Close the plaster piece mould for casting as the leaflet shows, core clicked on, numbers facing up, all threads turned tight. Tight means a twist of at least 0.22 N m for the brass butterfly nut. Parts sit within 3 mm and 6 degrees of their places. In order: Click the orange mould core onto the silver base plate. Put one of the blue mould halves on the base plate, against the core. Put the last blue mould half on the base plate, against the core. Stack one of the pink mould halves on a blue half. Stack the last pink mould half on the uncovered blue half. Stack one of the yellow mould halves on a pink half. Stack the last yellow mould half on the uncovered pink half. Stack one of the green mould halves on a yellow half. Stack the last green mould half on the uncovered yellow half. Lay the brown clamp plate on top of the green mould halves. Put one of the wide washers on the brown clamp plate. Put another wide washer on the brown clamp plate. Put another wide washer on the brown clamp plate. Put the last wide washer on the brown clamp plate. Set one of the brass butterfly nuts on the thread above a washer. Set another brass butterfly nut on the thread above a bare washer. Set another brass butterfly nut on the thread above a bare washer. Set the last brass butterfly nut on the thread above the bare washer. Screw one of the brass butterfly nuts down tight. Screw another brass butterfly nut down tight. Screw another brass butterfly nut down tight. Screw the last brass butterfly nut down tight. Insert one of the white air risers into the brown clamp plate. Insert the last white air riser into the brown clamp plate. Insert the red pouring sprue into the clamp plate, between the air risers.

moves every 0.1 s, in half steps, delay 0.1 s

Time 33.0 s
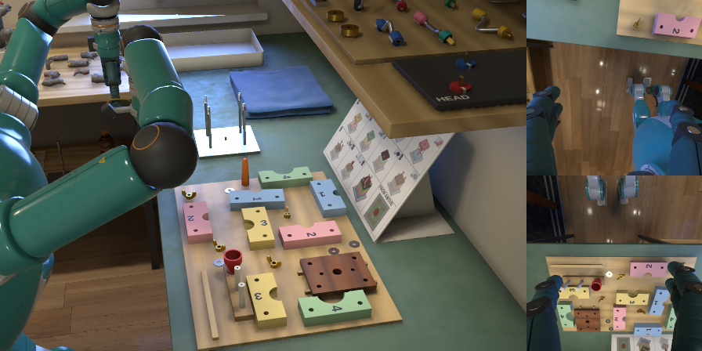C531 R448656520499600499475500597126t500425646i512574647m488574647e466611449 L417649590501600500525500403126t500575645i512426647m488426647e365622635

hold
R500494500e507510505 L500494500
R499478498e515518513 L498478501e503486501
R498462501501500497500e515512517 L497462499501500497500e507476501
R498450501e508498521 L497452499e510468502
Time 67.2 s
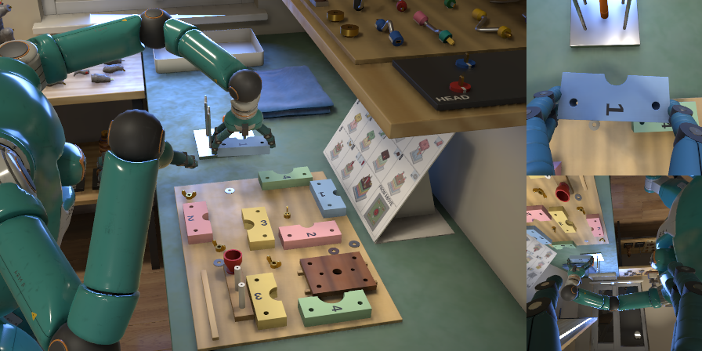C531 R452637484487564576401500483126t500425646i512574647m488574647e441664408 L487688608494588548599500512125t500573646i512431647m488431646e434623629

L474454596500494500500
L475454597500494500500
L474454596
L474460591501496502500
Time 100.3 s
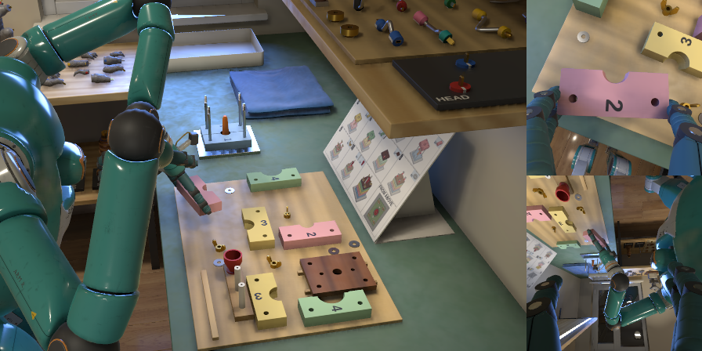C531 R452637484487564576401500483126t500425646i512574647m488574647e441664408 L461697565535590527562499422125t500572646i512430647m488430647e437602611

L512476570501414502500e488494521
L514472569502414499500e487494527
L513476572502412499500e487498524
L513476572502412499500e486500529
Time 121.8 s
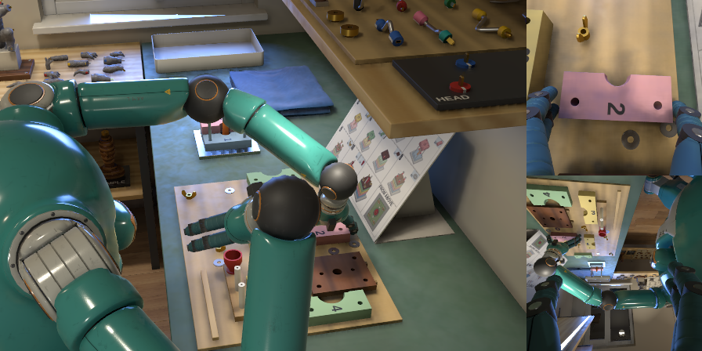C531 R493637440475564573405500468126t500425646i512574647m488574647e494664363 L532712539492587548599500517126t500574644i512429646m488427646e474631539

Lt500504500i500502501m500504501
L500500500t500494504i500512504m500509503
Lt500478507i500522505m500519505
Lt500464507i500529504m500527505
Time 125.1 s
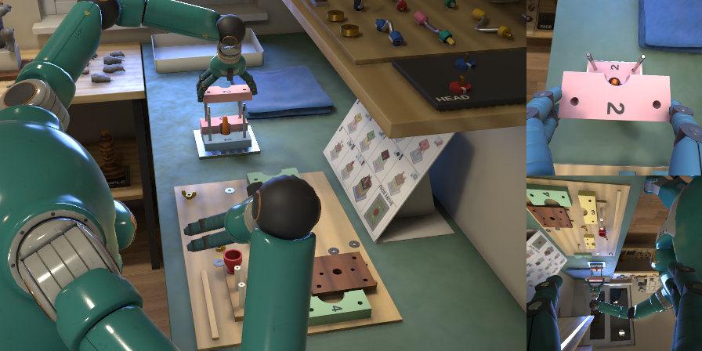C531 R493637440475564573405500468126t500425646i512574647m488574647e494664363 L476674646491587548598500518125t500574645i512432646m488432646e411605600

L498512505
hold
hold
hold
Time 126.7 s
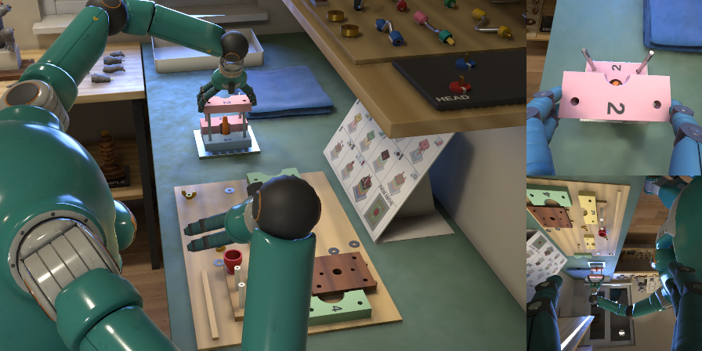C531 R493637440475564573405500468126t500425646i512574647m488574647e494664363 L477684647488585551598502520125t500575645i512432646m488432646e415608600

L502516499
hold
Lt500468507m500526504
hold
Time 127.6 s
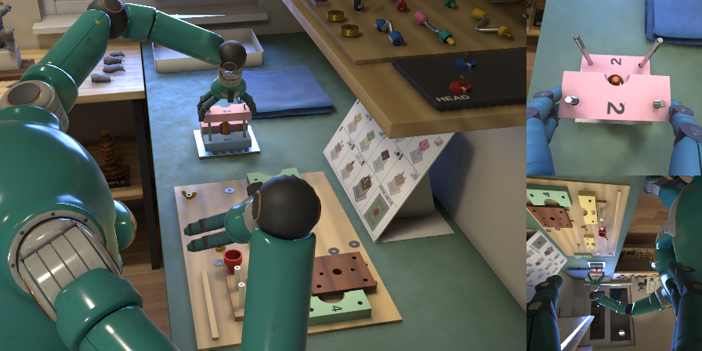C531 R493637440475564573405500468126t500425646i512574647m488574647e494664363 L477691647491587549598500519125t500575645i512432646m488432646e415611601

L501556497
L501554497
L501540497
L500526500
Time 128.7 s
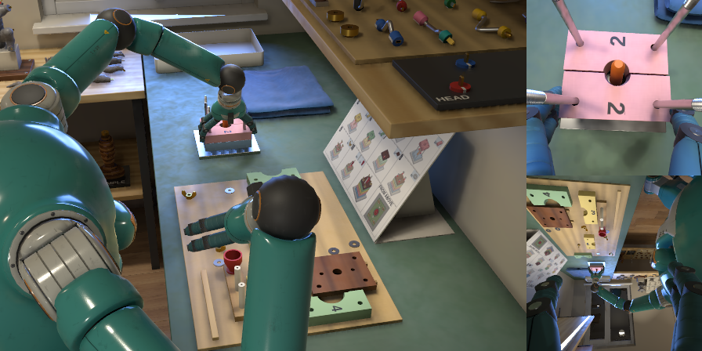C531 R493637440475564573405500468126t500425646i512574647m488574647e494664363 L477704647492587549598499519126t500576644i512430646m488430646e418617601

Lt500503499i500497500m500497500
L500500500t500507496i500490497m500491497
hold
Lt500501499i500495498m500495498
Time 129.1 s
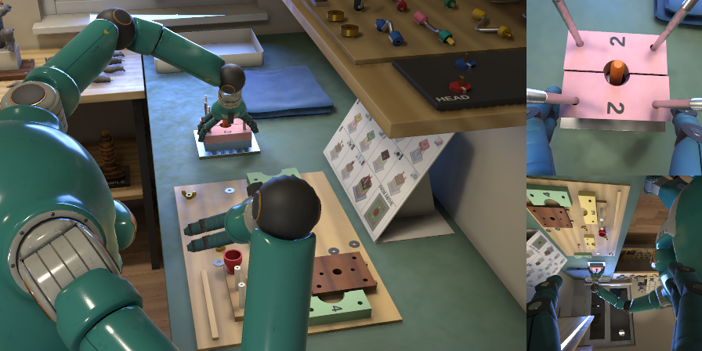C531 R493637440475564573405500468126t500425646i512574647m488574647e494664363 L477704647492587549598499519126t500581642i512424645m488424645e418617601

Lt500498501
hold
hold
hold
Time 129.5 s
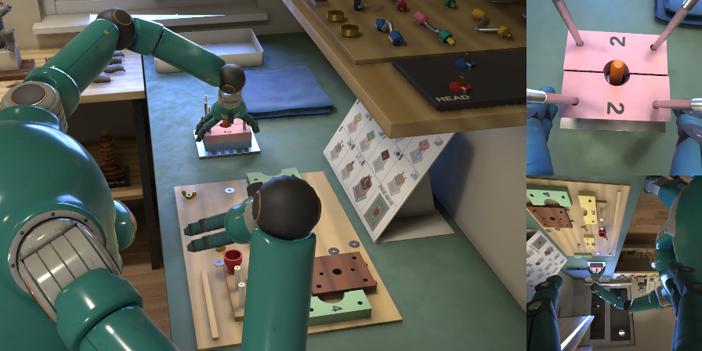C531 R493637440475564573405500468126t500425646i512574647m488574647e494664363 L477704647491587549598499519126t500581642i512421644m488421644e418617601

L501496497
L501490493500498500500
L505482482500492500500
L511480463500484500500
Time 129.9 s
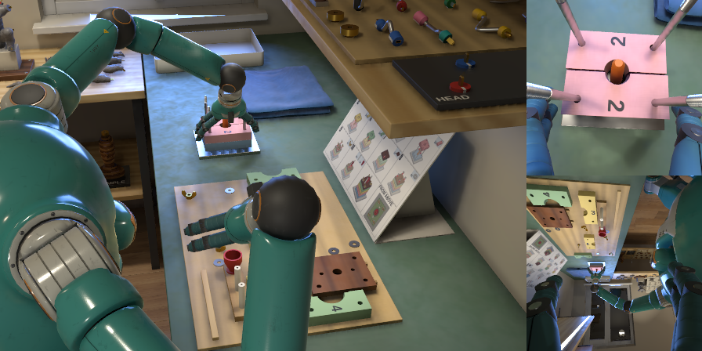C531 R493637440475564573405500468126t500425646i512574647m488574647e494664363 L477702645490587548598499522126t500580642i512421644m488421644e418616601

L516482443498474501500
L520486423498464501500
L526492409501458502500
L527498402501456502500
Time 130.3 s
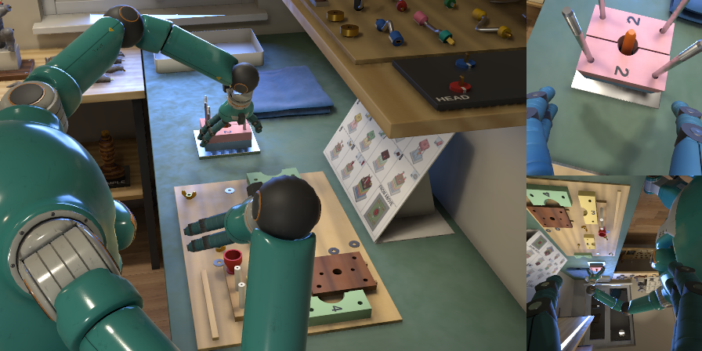C531 R493637440475564573405500468126t500425646i512574647m488574647e494664363 L481699629478587544589499545126t500580642i512421644m488421644e427615598

L526498400498454501500
L525498403498454501500e558500464
L525500403500454500500
L526498400500454500500
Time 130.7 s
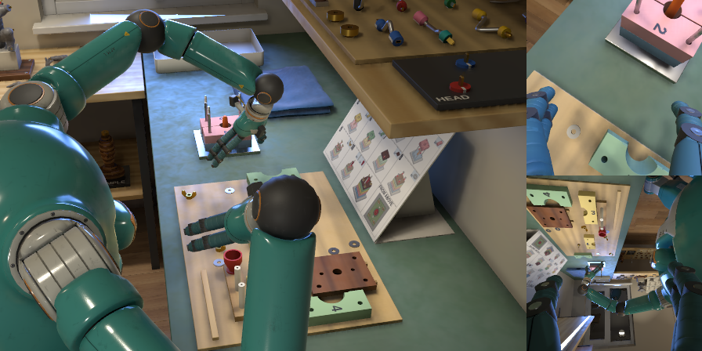C531 R493637440475564573405500468126t500425646i512574647m488574647e494664363 L487699606465587534568499573126t500580642i512421644m488421644e440615590

L527498402498456501500
L525500403498456501500
L525500403500454500500
L525500403500454500500
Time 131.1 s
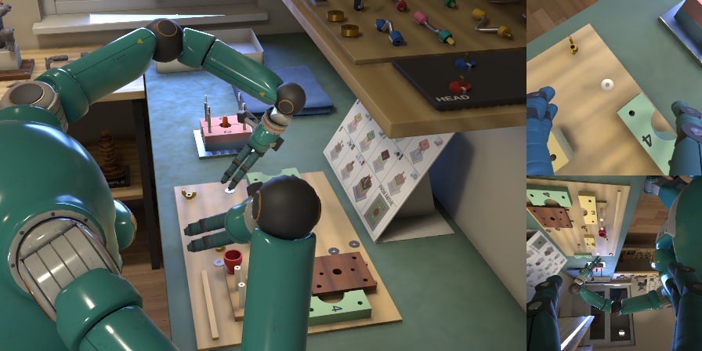C531 R493637440475564573405500468126t500425646i512574647m488574647e494664363 L492698584455587520539500592126t500580642i512421644m488421644e450618582

L525498403500454500500
L525498403500454500500
L524500403500456500500
L522504409498458501500e528508466
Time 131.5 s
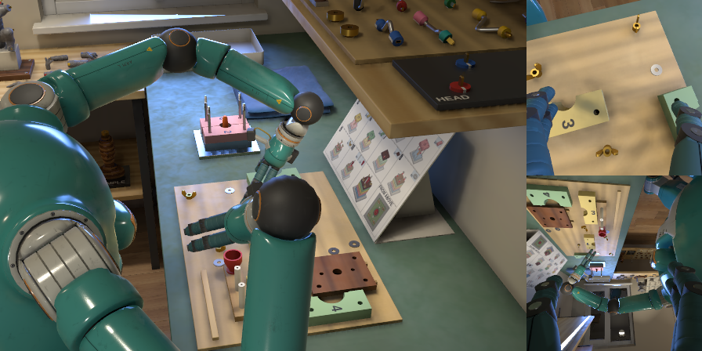C531 R493637440475564573405500468126t500425646i512574647m488574647e494664363 L497698562451587503506499600126t500580642i512421644m488421644e457621575

L519508426497466499500
L514512444499474498500
L509514464500482500500
L505512482
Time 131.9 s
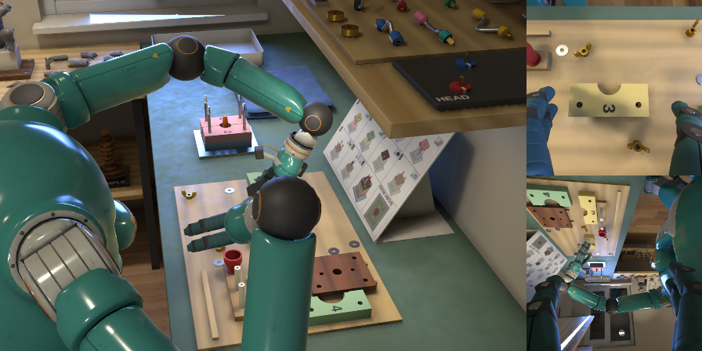C531 R493637440475564573405500468126t500425646i512574647m488574647e494664363 L501701548452587493485500599126t500580642i512421644m488421644e461623570

L501508493499498498500
hold
hold
hold
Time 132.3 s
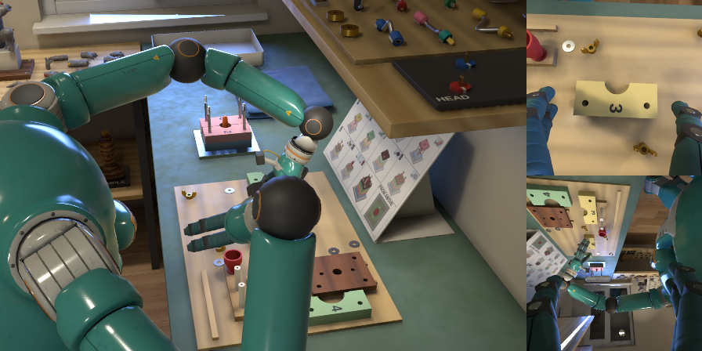C531 R493637440475564573405500468126t500425646i512574647m488574647e494664363 L501702547453588492484500599126t500580642i512421644m488421644e461623570

L501514502
L501528502501500502500
L501540502
L501542502
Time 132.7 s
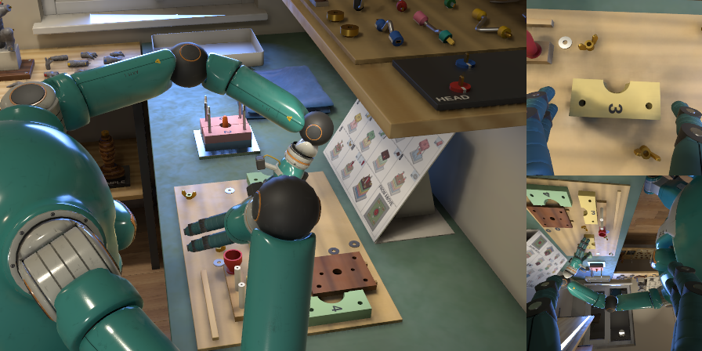C531 R493637440475564573405500468126t500425646i512574647m488574647e494664363 L501707548452587492484500599126t500580642i512421644m488421644e462627569

L500532500
L500518500t500495503i500504502m500504502
L500508500t500487503i500511503m500512503
L500504500i500511503
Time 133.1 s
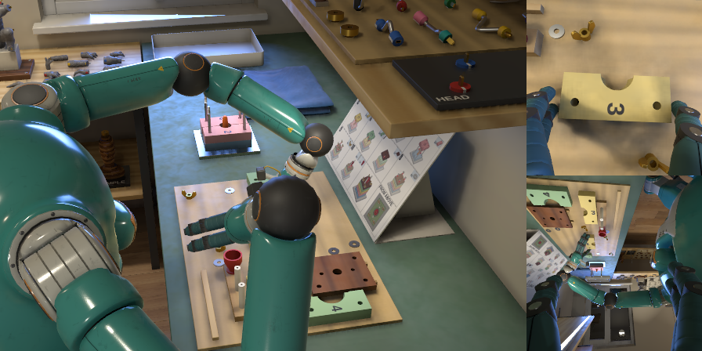C531 R493637440475564573405500468126t500425646i512574647m488574647e494664363 L501712548452587492484500599126t500576645i512425645m488425645e463630568

Lt500497500i500508501
Lt500501501i500505502m500506502
Lt500486506i500515505m500516505
Lt500469508i500524506m500526506
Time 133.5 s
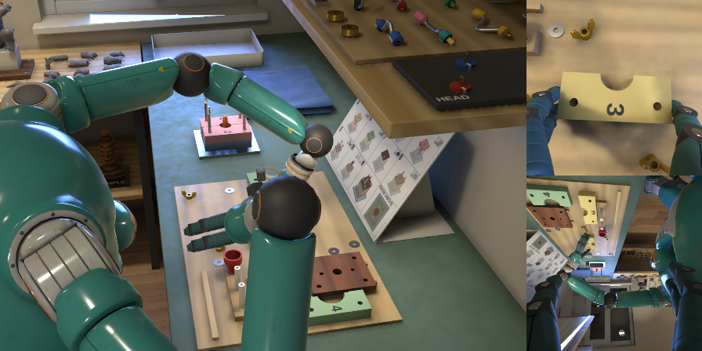C531 R493637440475564573405500468126t500425646i512574647m488574647e494664363 L501712548452587492484500599126t500575645i512430647m488430646e463630568

Lt500464507i500527505m500528505
L498500501t500461507i500530503m500530504
L498492501m500531503
L498480505500502500500
L495464521500510500500t500463506i500529503
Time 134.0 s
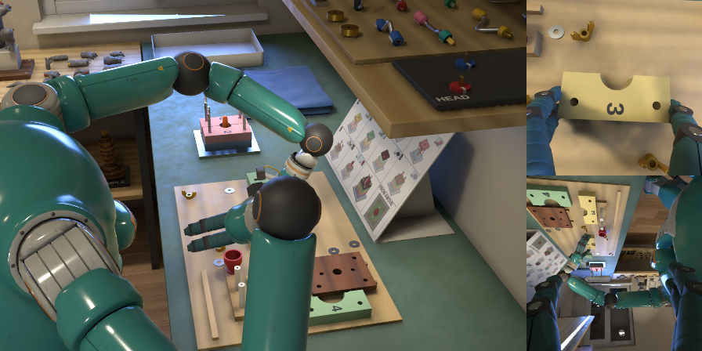C531 R493637440475564573405500468126t500425646i512574647m488574647e494664363 L501710548452587493484500599125t500573646i512431647m488431646e462629569

L490456538500518500500
L486456561500528500500
L481458579500536500500
L479460588498540501500
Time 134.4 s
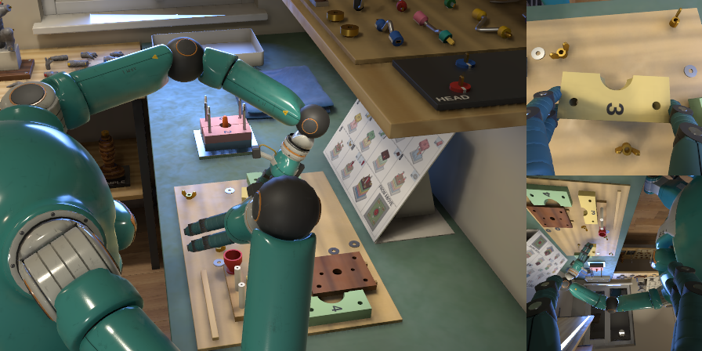C531 R493637440475564573405500468126t500425646i512574647m488574647e494664363 L498701561452588503505500600125t500573646i512431646m488431646e458622574

L476464595498542501500
L476468597500544500500
L475468597500546500500
L474468596500544500500e456468533
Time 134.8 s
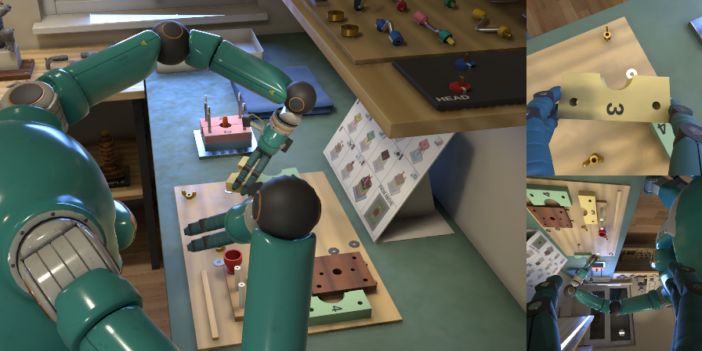C531 R493637440475564573405500468126t500425646i512574647m488574647e494664363 L493693583455588518538500593125t500573646i512431646m488431646e449616583

L475468597502544499500t500465506i500528504m500530504e453468532
L475468597502544499500e450474534
L474468596501544502500e447478533
L475466597500546500500e444476530
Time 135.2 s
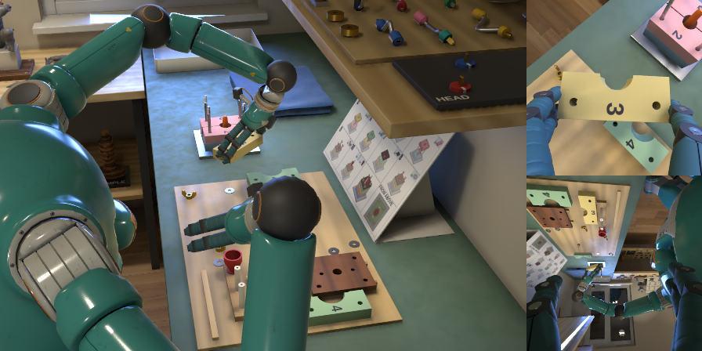C531 R493637440475564573405500468126t500425646i512574647m488574647e494664363 L487686605464587532566500575125t500573646i512431646m488431646e438610590

L475468597500544500500e437482531
L474468596500544500500e436486529
L475468597500544500500
L474470596500544500500
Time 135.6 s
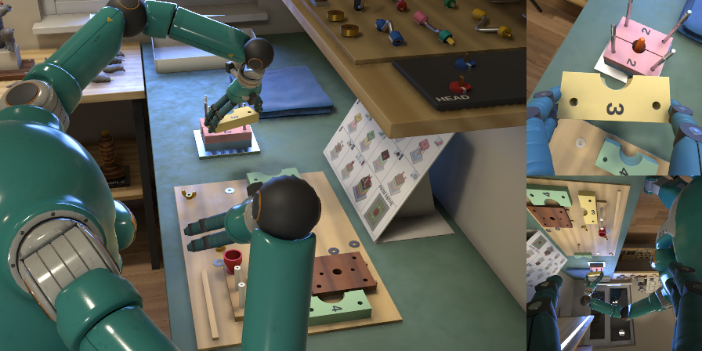C531 R493637440475564573405500468126t500425646i512574647m488574647e494664363 L482679627477588542588500548125t500573646i512431646m488431646e424606596

L476472590502542499500
L481480579502536499500
L486490561500528500500
L490498538500518500500
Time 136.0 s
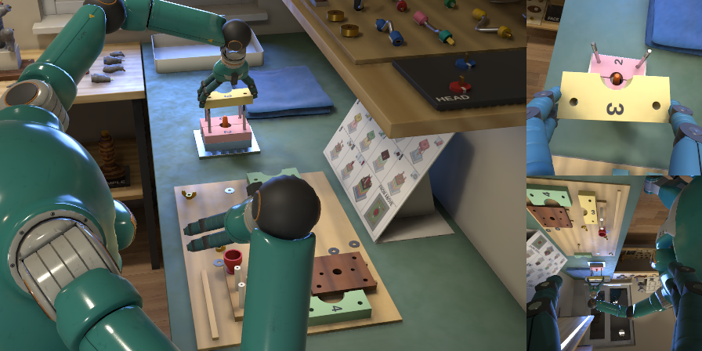C531 R493637440475564573405500468126t500425646i512574647m488574647e494664363 L477675645489588547597500523125t500573646i512431646m488431646e413607600

L494502519502508499500
L496502506
hold
hold
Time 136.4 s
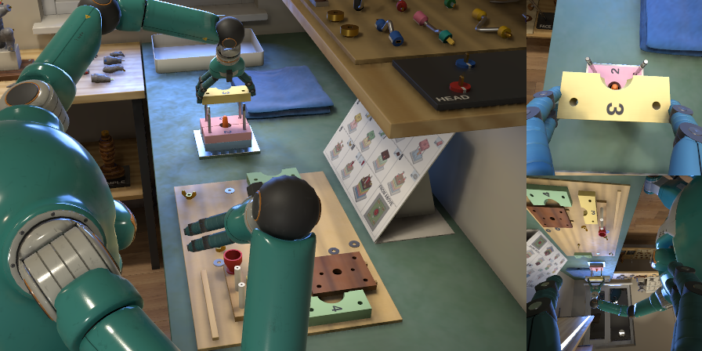C531 R493637440475564573405500468126t500425646i512574647m488574647e494664363 L476676647491587548598500519125t500573646i512431646m488431646e411608601

L502500499502502504500
L504502498504502504500
L504502496505500506500
L503502496504498504500
L502504499
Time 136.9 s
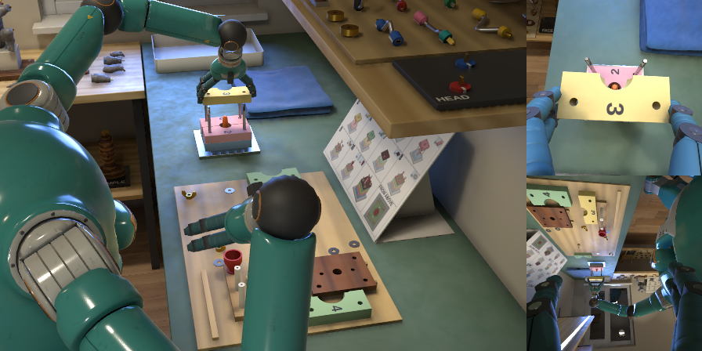C531 R493637440475564573405500468126t500425646i512574647m488574647e494664363 L477676647488586550598503519125t500573646i512431646m488431646e413608600

L500510500501500502500
L499516498
L499520498
L502522499
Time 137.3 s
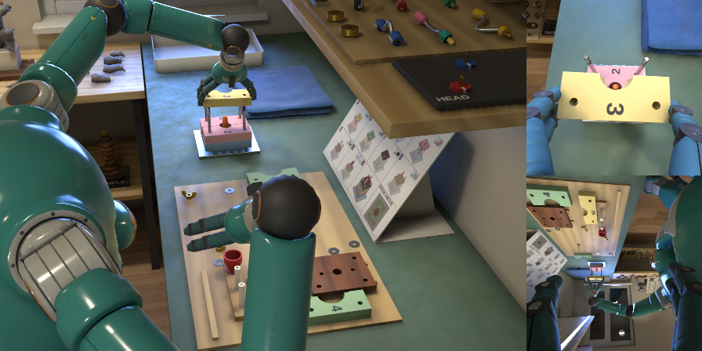C531 R493637440475564573405500468126t500425646i512574647m488574647e494664363 L477679647487585551598503519125t500573646i512431646m488431646e414609601

L502526499
L502526499
L502526499
L502516499
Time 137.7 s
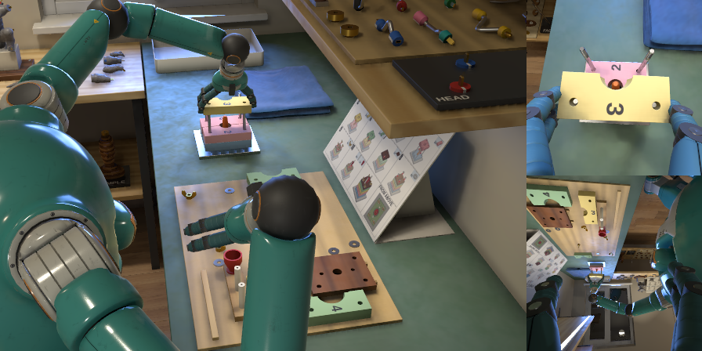C531 R493637440475564573405500468126t500425646i512574647m488574647e494664363 L477685647487585551598503519125t500573646i512431646m488431646e416611601

L502506499
hold
hold
L502510499497500495500
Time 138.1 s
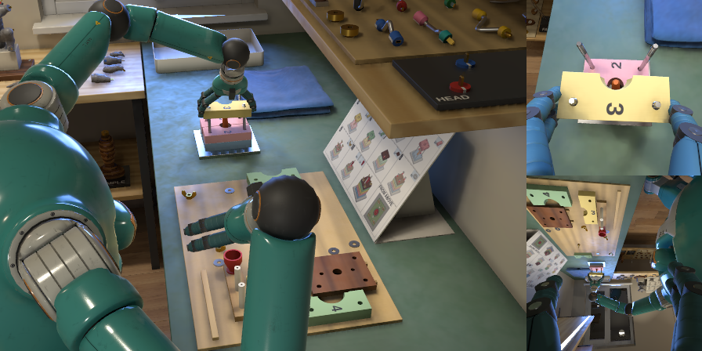C531 R493637440475564573405500468126t500425646i512574647m488574647e494664363 L477686647487585551598504519125t500573646i512431646m488431646e416611601

L501524497495500489500e493502504
L499542498
L499552498498500496500
L501542497
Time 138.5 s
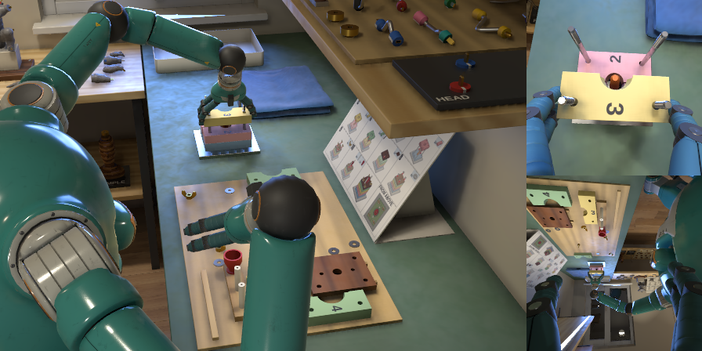C531 R493637440475564573405500468126t500425646i512574647m488574647e494664363 L477695647491587549598499519125t500573646i512431646m488431646e415614602

L501526497
L501512497
hold
hold
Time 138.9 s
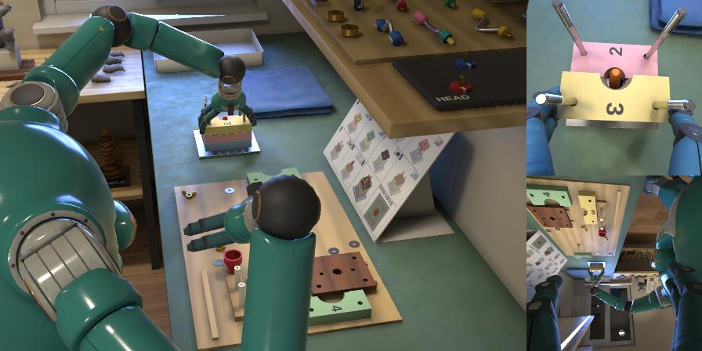C531 R493637440475564573405500468126t500425646i512574647m488574647e494664363 L477698647492587549598499519125t500573646i512431646m488431646e416615602

L500498500
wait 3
L500500500t500471506i500524504m500526504
Lt500488504i500510503m500511503
Lt500501500i500499500m500499500
Lt500502500i500498500m500498500
Lt500502499i500497500m500497500
Lt500503498i500497500m500497500
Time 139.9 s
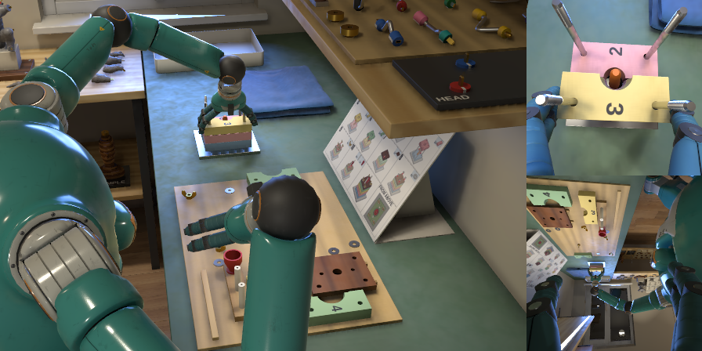C531 R493637440475564573405500468126t500425646i512574647m488574647e494664363 L477698647492587549598499519126t500576645i512428646m488427645e416615602

Lt500507496i500493497m500492497
Lt500505497i500494498m500494498
Lt500502499
Lt500499501m500499500
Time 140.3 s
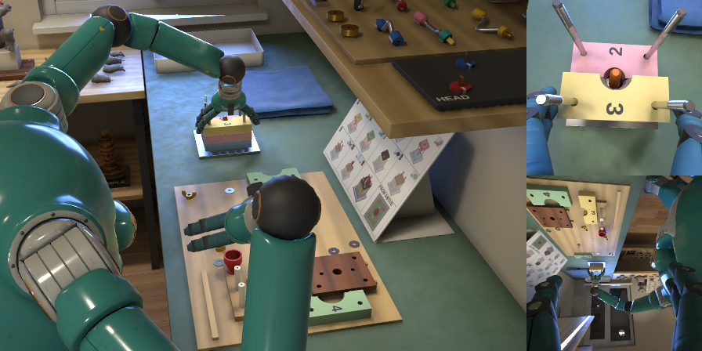C531 R493637440475564573405500468126t500425646i512574647m488574647e494664363 L477698647492587549598499519126t500581642i512421644m488420643e416615602

Lt500499501
hold
hold
L500494496500498500500
L502488490500496500500
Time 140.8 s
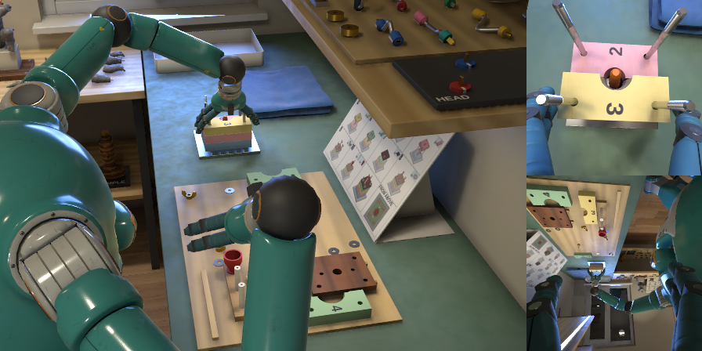C531 R493637440475564573405500468126t500425646i512574647m488574647e494664363 L477698647491587549598499519126t500581643i512420644m488421644e416615602

L505482473500492500500
L510480453500488500500
L514484428500480500500
L515490410498474501500
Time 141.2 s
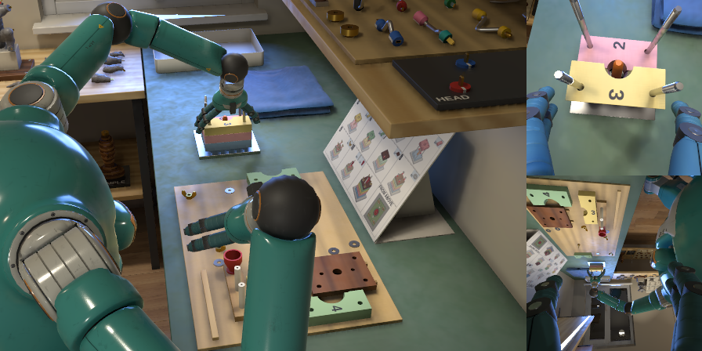C531 R493637440475564573405500468126t500425646i512574647m488574647e494664363 L479694637487587548596499529126t500580643i512420644m488421644e418613600

L516494398498472501500
L515496396500470500500e548488476
L517498395500468500500
L517500395498470501500
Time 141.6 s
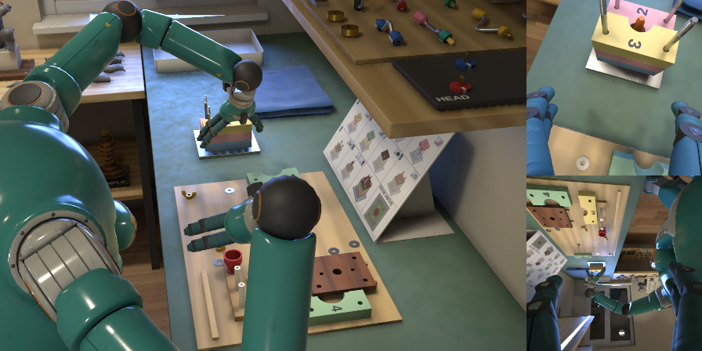C531 R493637440475564573405500468126t500425646i512574647m488574647e494664363 L482693616478587544588498547126t500580643i512420644m488421644e428610596

L516500394498470501500
L516498394498470501500
L517498395498470501500e556496461
L517500395498470501500e556500459
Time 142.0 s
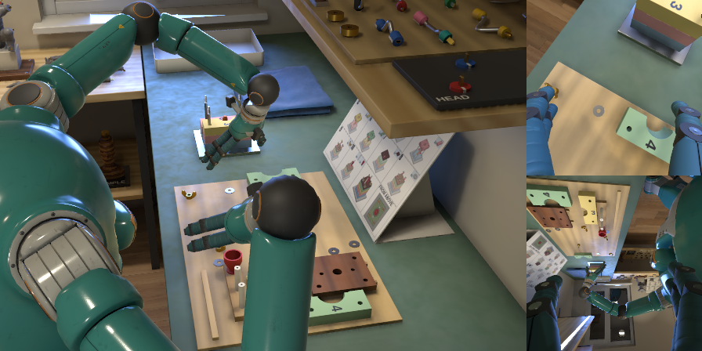C531 R493637440475564573405500468126t500425646i512574647m488574647e494664363 L485693592469588537575499566126t500580643i512420644m488421644e439610589

L519500395500468500500e553504458
L515500396500468500500
L517498395498470501500
L516498394498470501500
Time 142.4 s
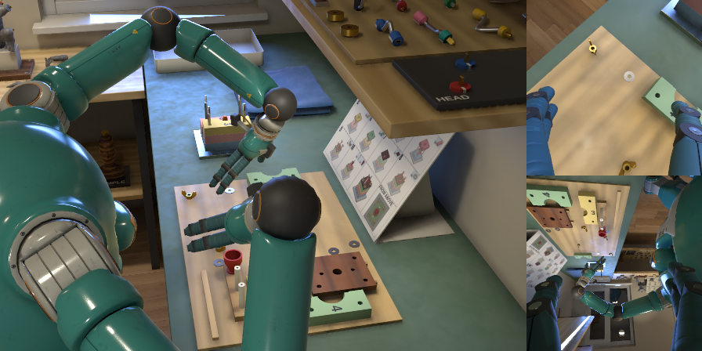C531 R493637440475564573405500468126t500425646i512574647m488574647e494664363 L489693569461588529557499582126t500580643i512420644m488421644e451611579

L516500394500470500500
L517498395500470500500
L515500396498470501500
L517500395497470499500
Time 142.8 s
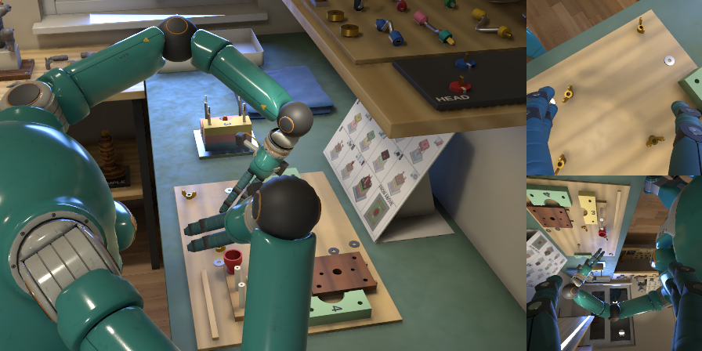C531 R493637440475564573405500468126t500425646i512574647m488574647e494664363 L492692545455587519537499593126t500580643i512420644m488421644e460614569

L517500395499470498500
L517498395500470500500
L516498394500470500500
L515500394499470498500e526506440
